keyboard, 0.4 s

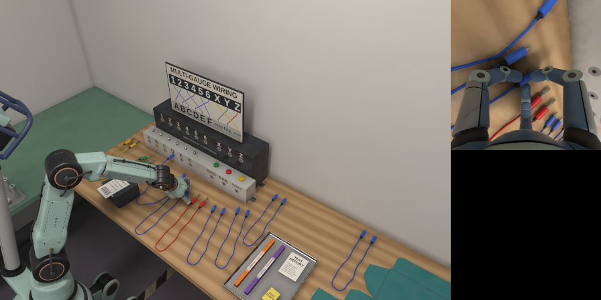R -205 1179 1094, 25 86 44, 97 -26 -4, 17, tips 0 -16 133, 15 9 133, -15 8 133. Base. Camera 1186, -2 65 76, 100 3 0

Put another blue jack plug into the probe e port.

> f3 x17 thumb 0 1 -2 index -2 -2 -3 middle 3 -2 -3
